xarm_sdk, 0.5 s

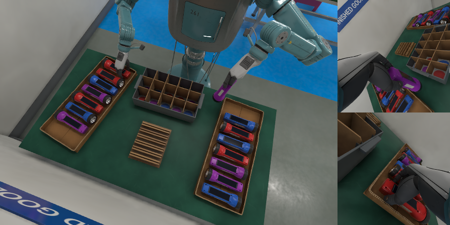R 437 -330 812, 0 0 -100, 99 -17 0, 28, tips 15 17 125, 16 76 125, 6 43 74. L 454 202 1045, 2 -1 -100, -91 42 -3, 22, tips 16 -22 124, 16 -73 125, 6 -45 63. Base. Camera 910 66 1642, -37 -9 -93, -33 94 5
right.set_servo_cartesian([436.7, -330.3, 812.3, 180.0, -0.1, 80.2])
right.set_gripper_position(244)
right.move_thumb(15.1, 17.4, 124.8)
right.move_index(15.5, 76.4, 125.3)
right.move_middle(6.1, 43.5, 74.5)
left.set_servo_cartesian([454.1, 202.4, 1044.7, -178.5, -0.2, -115.1])
left.set_gripper_position(190)
left.move_thumb(15.7, -22.5, 124.4)
left.move_index(15.6, -72.9, 125.1)
left.move_middle(6.5, -45.0, 63.1)
base.move(0.0, 0.0, 0.0)

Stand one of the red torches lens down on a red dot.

right.set_servo_cartesian([435.5, -330.0, 811.3, 180.0, -0.2, 80.2])
right.set_gripper_position(276)
right.move_thumb(15.2, 13.8, 125.0)
right.move_index(15.3, 76.5, 124.6)
right.move_middle(6.1, 43.8, 74.9)
left.set_servo_cartesian([474.3, 98.4, 1057.5, -178.1, 2.5, -128.9])
left.set_gripper_position(53)
left.move_thumb(17.0, -38.1, 120.2)
left.move_index(17.2, -58.1, 122.0)
left.move_middle(6.5, -44.4, 63.7)
